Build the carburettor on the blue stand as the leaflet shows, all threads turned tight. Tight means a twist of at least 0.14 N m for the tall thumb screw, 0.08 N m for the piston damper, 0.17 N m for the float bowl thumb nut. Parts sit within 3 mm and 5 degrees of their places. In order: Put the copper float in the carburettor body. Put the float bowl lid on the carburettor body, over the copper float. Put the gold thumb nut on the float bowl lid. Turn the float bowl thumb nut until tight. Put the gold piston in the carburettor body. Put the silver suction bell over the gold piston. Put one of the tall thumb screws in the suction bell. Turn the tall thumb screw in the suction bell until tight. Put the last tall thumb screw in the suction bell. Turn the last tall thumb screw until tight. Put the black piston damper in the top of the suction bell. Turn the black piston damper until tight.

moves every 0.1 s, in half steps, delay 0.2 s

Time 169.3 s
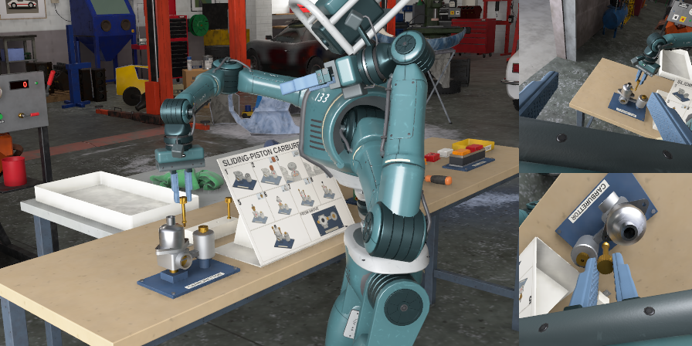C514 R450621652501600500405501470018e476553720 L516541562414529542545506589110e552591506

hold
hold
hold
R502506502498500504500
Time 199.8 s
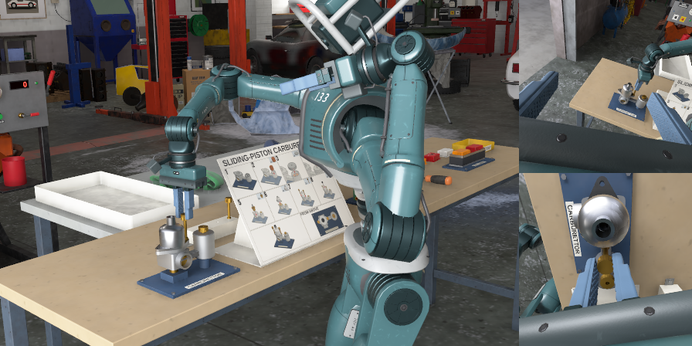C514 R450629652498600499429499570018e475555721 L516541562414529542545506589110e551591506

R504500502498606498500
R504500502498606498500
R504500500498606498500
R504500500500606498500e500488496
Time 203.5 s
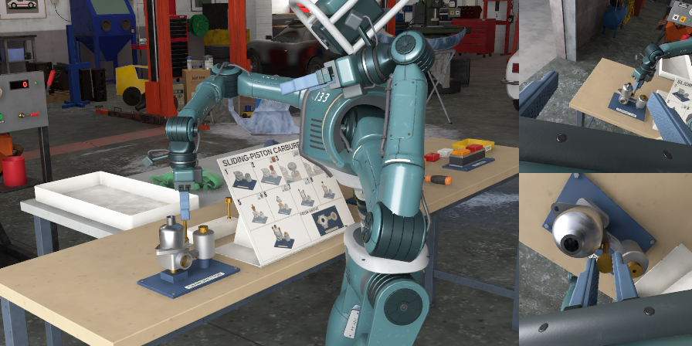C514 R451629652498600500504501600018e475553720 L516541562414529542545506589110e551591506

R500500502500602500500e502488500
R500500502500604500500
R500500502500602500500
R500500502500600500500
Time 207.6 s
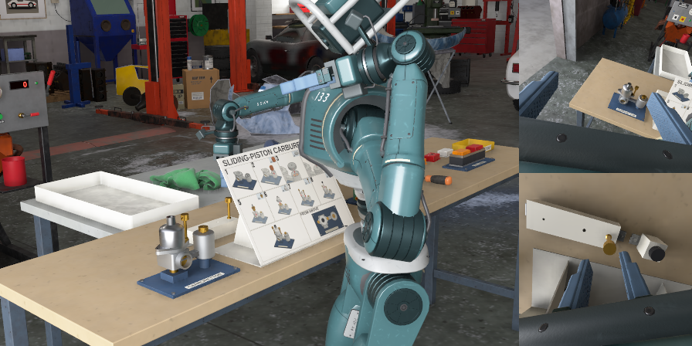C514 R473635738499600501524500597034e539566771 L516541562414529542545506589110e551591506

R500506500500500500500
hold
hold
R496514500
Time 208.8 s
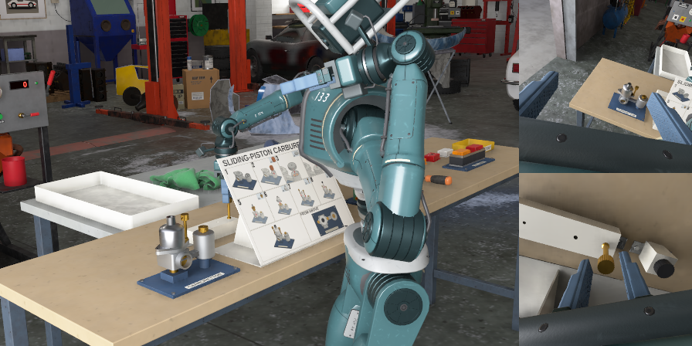C514 R472644739500600500523500597034e536566770 L516541562414529542545506589110e551591506

hold
hold
hold
hold
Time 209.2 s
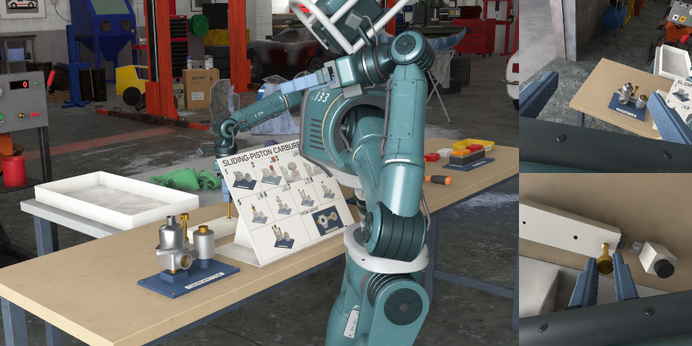C514 R472644739500600500523500597018e536566770 L516541562414529542545506589110e551591506

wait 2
R500488500
R500472500
R498456500500498500500
R498442498500494500500
R494424492500482500500
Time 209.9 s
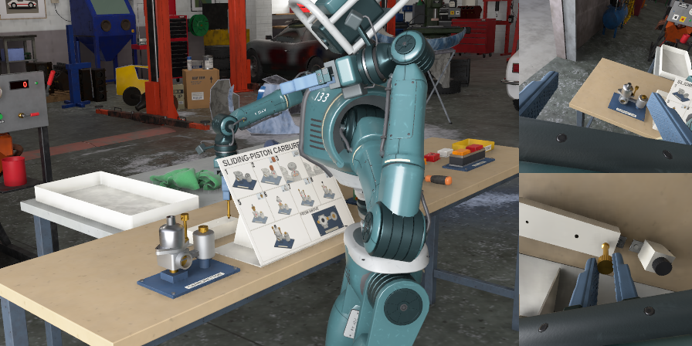C514 R472640739500600500522500597018e538566770 L516541562414529542545506589110e551591506

R490410486500468498500
R482406476500454498500
R474410466500446500500
R464422452500442500500
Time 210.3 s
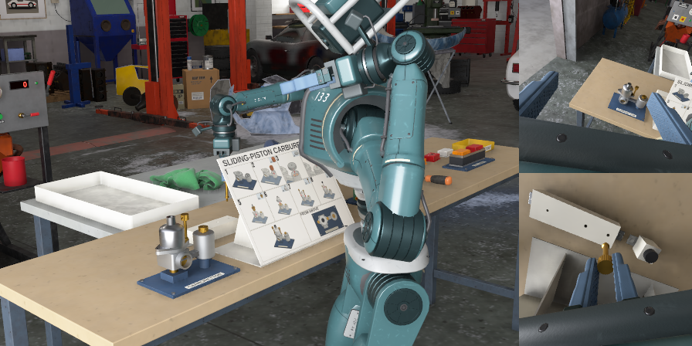C514 R471623737500600500505500600018e537564770 L516541562414529542545506589110e551591506

R457438440500440498500
R449454432498440498500
R445470423498440500500
R443484419498440502500e420460461
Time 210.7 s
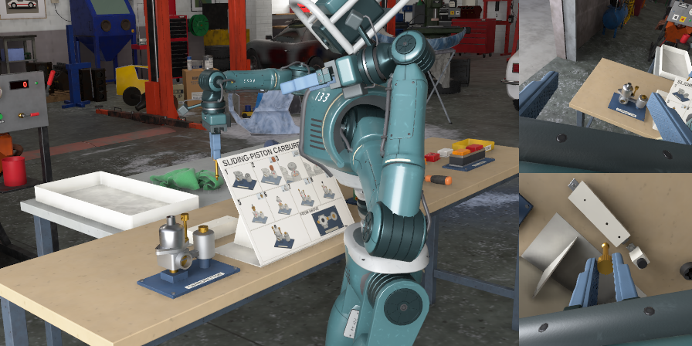C514 R463607725500600500461500592018e522557766 L516541562414529542545506589110e551591506

R445490417498442502500e420464453
R449492416500442500500
R453494414500440500500
R457494410498440500500
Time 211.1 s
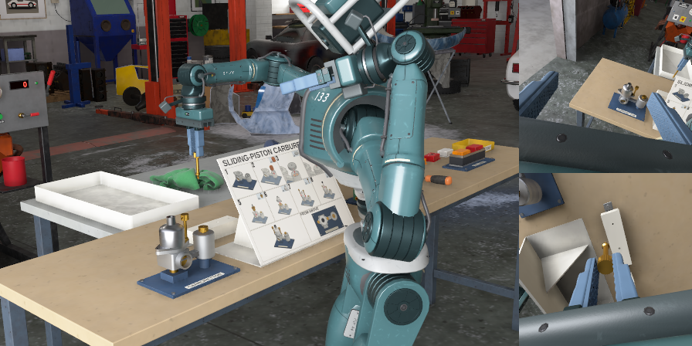C514 R451603707500600500424500565018e504549756 L516541562414529542545506589110e551591506

R461494408498440500500
R467494406498440502500
R473494404498442502500
R479494404498442500500e451490430
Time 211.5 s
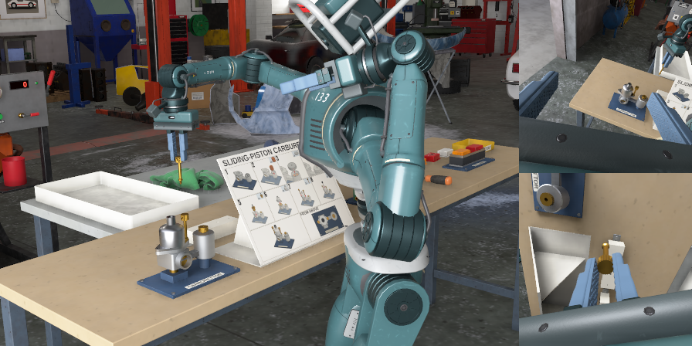C514 R442601687501600500403501525018e489547741 L516541562414529542545506589110e551591506

R483494404498440500500e455490426
R487494402500440500500
R491498400500442500500
R491508402498442500500
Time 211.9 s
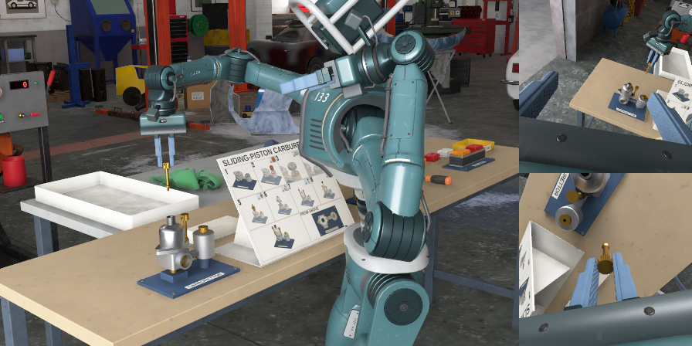C514 R438600665501600500402501480018e479545724 L516541562414529542545506589110e551591506

R491522408498442500500
R493540418498448502500
R495556432498458502500
R496562458498474500500
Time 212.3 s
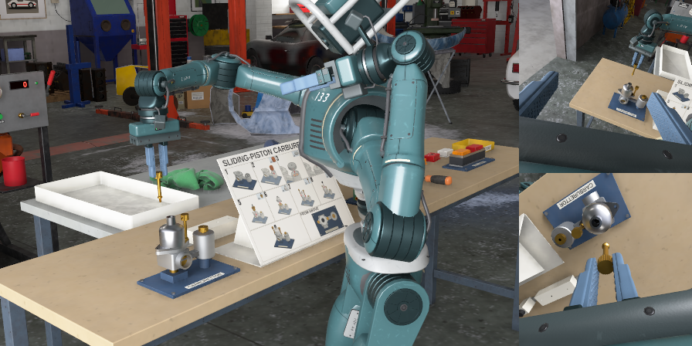C514 R436603644501600500420501440018e473549707 L516541562414529542545506589110e551591506

R498558482500488500500
R500550494
R500544498500498500500
R500536500
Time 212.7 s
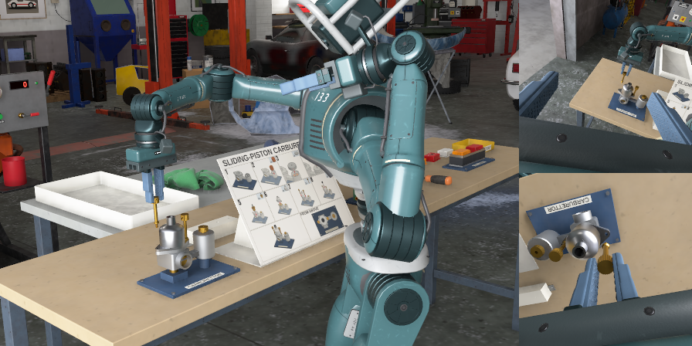C514 R436616636501600500432501427018e471556702 L516541562414529542545506589110e551591506

R500530500
R500516500
hold
hold
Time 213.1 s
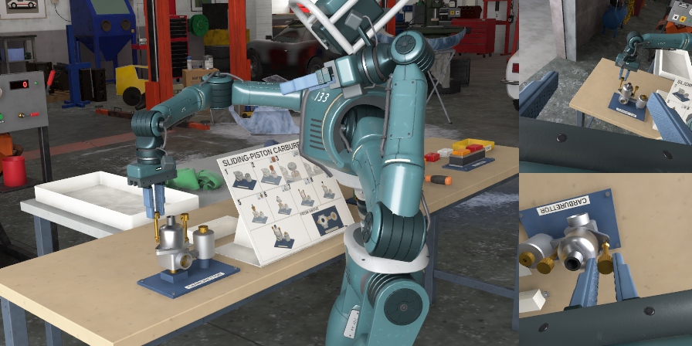C514 R436624636501600500432501426018e470559701 L516541562414529542545506589110e551591506

R502504502498500502500
R504508504498500504500
R504510502
R502510500
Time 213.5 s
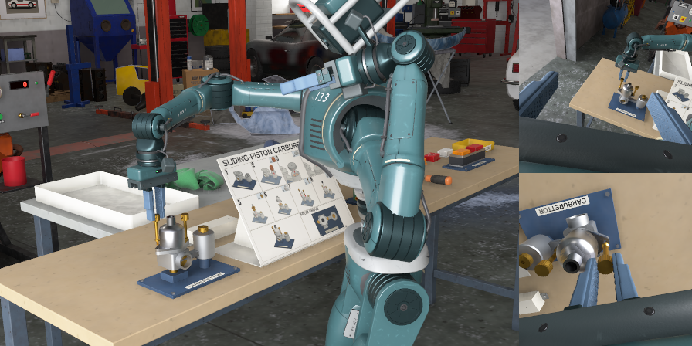C514 R436625636500600499432499426018e470560703 L516541562414529542545506589110e551591506

R500510500
R500508500
R500508500
R500508500e500496498
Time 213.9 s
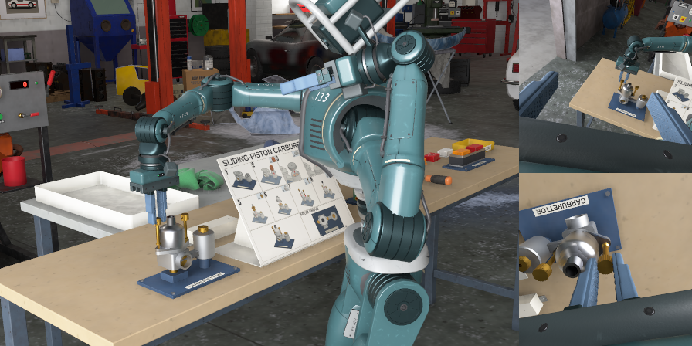C514 R436627636499600499432499426018e470561703 L516541562414529542545506589110e551591506

hold
R500502502
hold
hold
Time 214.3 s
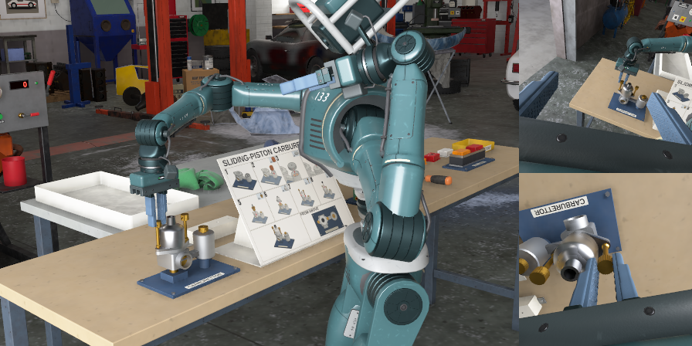C514 R436628636499600499432499426018e470560702 L516541562414529542545506589110e551591506

R500502502500544500500
R498502502500590500500
R498502502500604500500
R498502502500606500500
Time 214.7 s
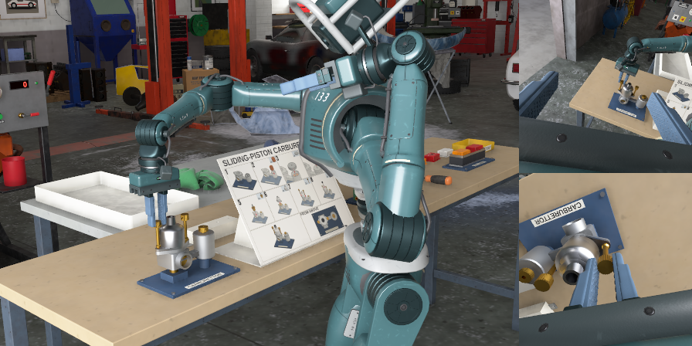C514 R436628636499600499412498452018e470560702 L516541562414529542545506589110e551591506

R498502502500608500500
R498502502500608500500
R498502502500606500500
R498502502500606500500e500488494
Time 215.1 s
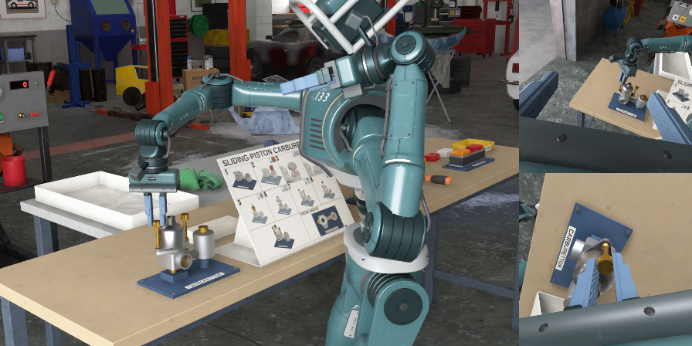C514 R436628636498600499404499529018e470559702 L516541562414529542545506589110e551591506

R498502504500606500500
R498502504500608500500
R498502504498606500500
R500502504498606500500
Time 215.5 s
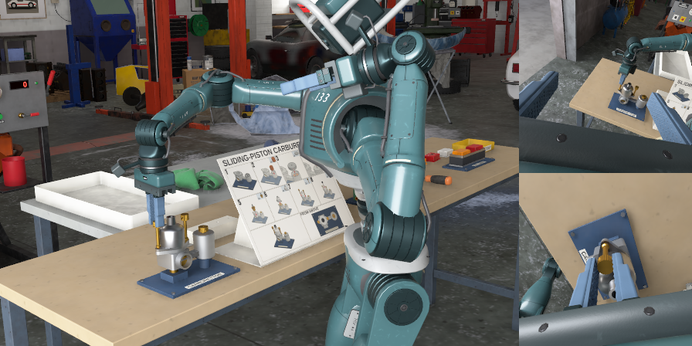C514 R436628636498600500454499589018e471557701 L516541562414529542545506589110e551591506

R500502504500608498500
R500502504500606498500
R500502504500606500500e502486498
R500502504500606500500
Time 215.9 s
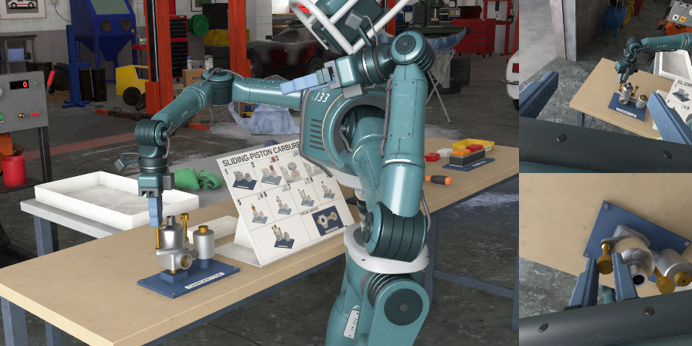C514 R436628636499600500532501595018e471556701 L516541562414529542545506589110e551591506

R500502504500606500500
R502502504500606500500
R502502504500606500500
R502502502498598500500
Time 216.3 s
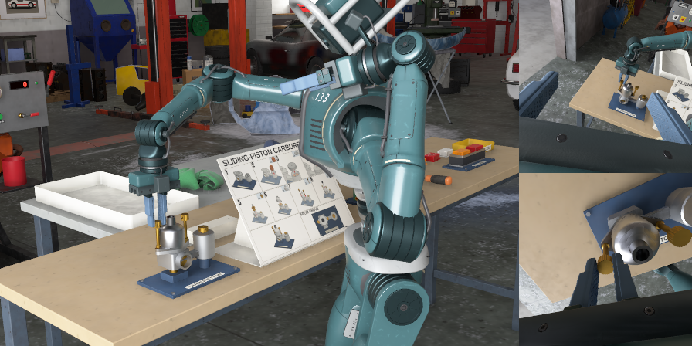C514 R436628637498600500590502543018e471553700 L516541562414529542545506589110e551591506

R500502502500560500500
R500502502500522500500
hold
hold
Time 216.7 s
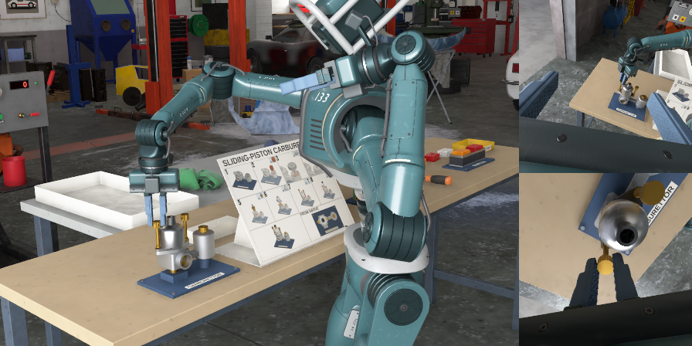C514 R436628637498600499600502497018e471552700 L516541562414529542545506589110e551591506

R500500500500500500500
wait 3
R500500500500500500510
hold
hold
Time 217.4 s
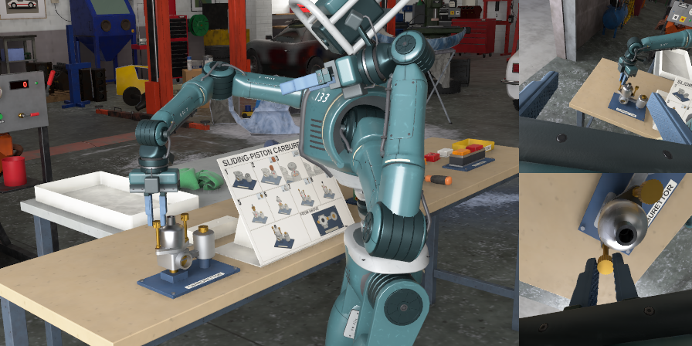C514 R436628637498600499600502497024e471552700 L516541562414529542545506589110e551591506

hold
R500500500500496500500
R500500500500462500500
R500500500500418500500
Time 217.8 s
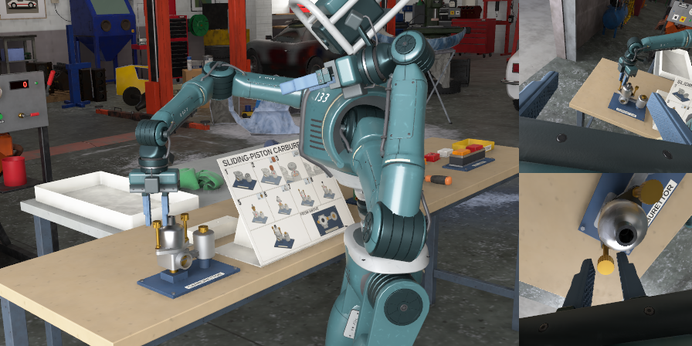C514 R436628637498600499600502498028e471552700 L516541562414529542545506589110e551591506

R500500500502396500500
R500500500502390500500
R500500498500390500500
R500500500500390500500
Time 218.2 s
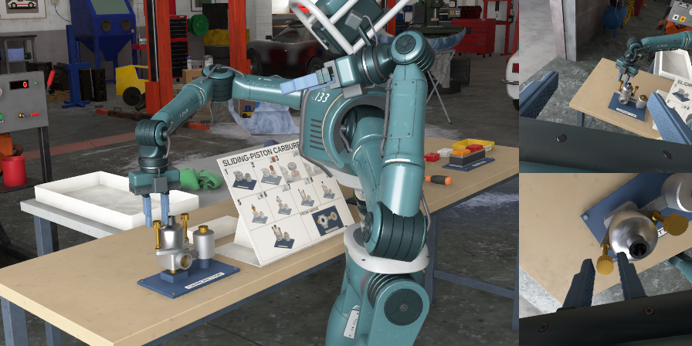C514 R436628637499600500577501564028e471554700 L516541562414529542545506589110e551591506

R500502500500390500500
R500500500500390502500
R500500502500388502500
R500500500500390500500
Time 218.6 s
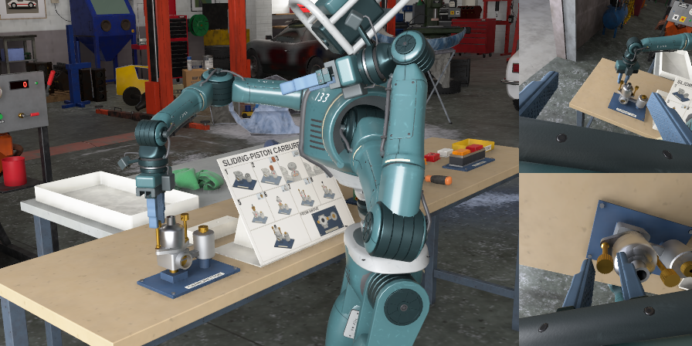C514 R436628636498600500505500600028e471557701 L516541562414529542545506589110e551591506

R498500500500390500500e500502500
R500500500500388500500
R500500498500390500500
R500500500500390500500
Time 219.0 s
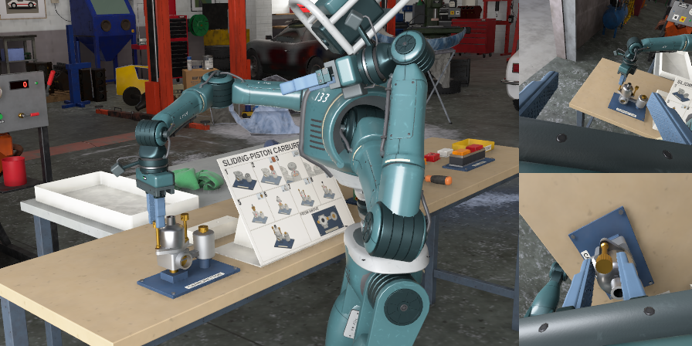C514 R436628637499600499429499570028e470558702 L516541562414529542545506589110e551591506

R500500500500390500500
R500500500500390502500
R500500500500390502500
R500500500502388500500
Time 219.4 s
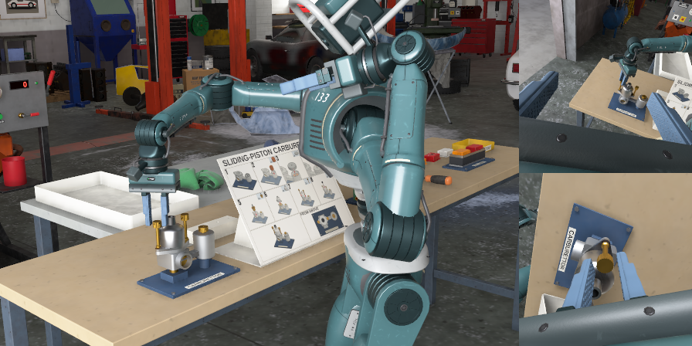C514 R436628636498600499400498495028e470560702 L516541562414529542545506589110e551591506

R500500500502390500500
R500500500500390500500
R500500500500390500500e500498500
R500500500500388500500
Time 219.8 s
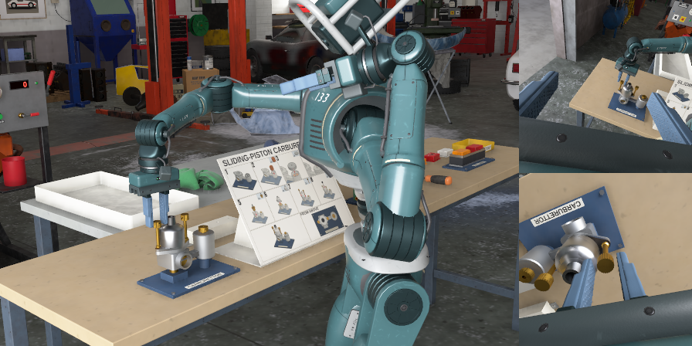C514 R436628636498600500437499423028e470562703 L516541562414529542545506589110e551591506

R500500500500390500500
R500502500500390500500
R500500500500390500500
R500500500500394502500
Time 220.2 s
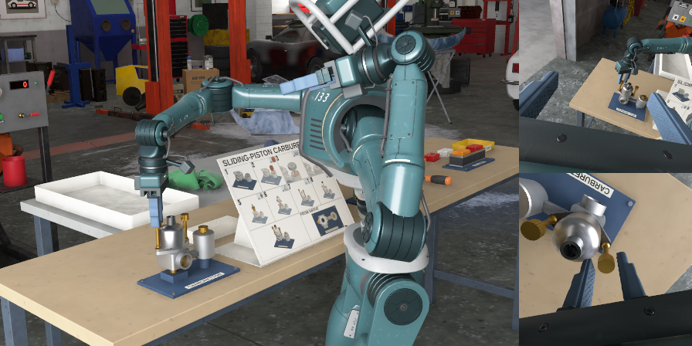C514 R436628636499600499516499401028e470562703 L516541562414529542545506589110e551591506

R500500500500428502500
R500500500502470500500
hold
R500500500500500500471
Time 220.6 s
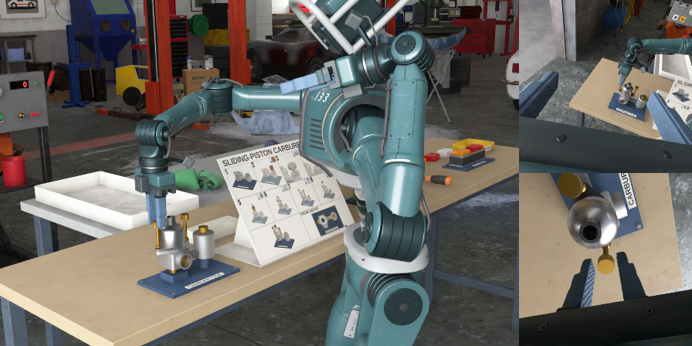C514 R436628636498600500564501423028e470563703 L516541562414529542545506589110e551591506

hold
hold
hold
R500500500500504500500
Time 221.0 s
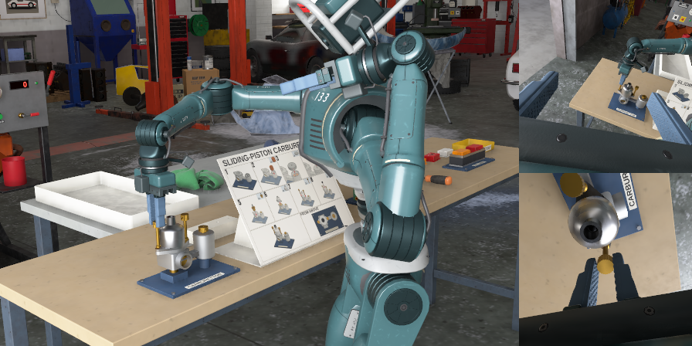C514 R436628636498600499564501423018e470563703 L516541562414529542545506589110e551591506

R500500500500538500500
R500500500500582500500
R500500502500606500500
R500500502500610500500e500490498
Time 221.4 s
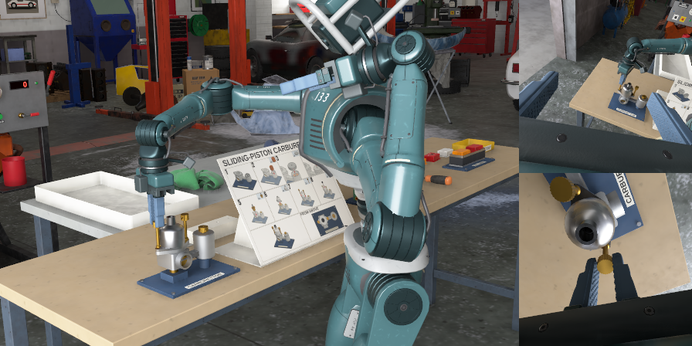C514 R436628636498600500538500408018e470563703 L516541562414529542545506589110e551591506

R498500502500610500500
R498500502498612500500
R500500502498610500500
R500500502498610500500
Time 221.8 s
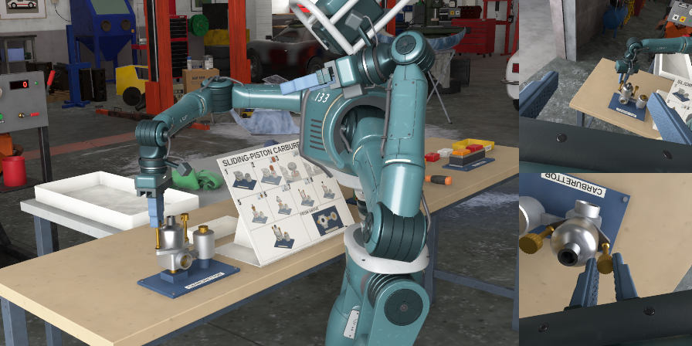C514 R436628636498600500457499410018e470561702 L516541562414529542545506589110e552591506

R500500502498610500500
R500500502500610500500
R500500502500610500500e500486496
R500500502500612500500
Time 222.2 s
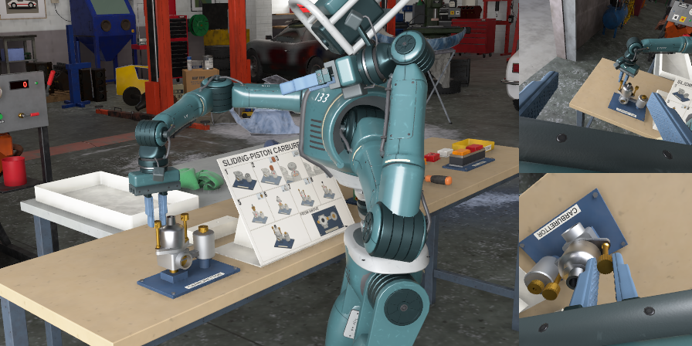C514 R436628636499600500404499471018e470561702 L516541562414529542545506589110e551591506

R500500502500612500500
R500500502500610500500
R500500502500610500500
R500500502500610500500
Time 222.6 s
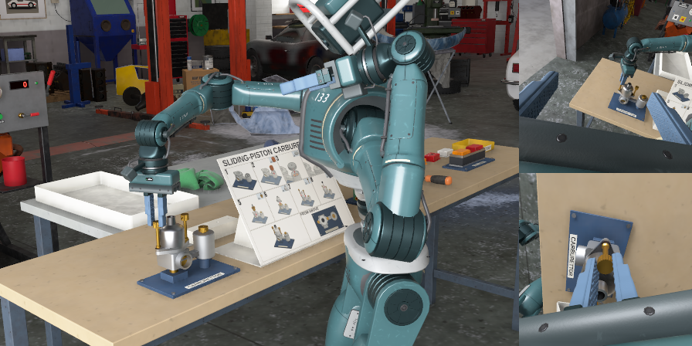C514 R436628636499600499414499552018e470559702 L516541562414529542545506589110e551591506

R500500502500610500500
R500500502500612500500
R500500502500612500500
R500500502500610500500
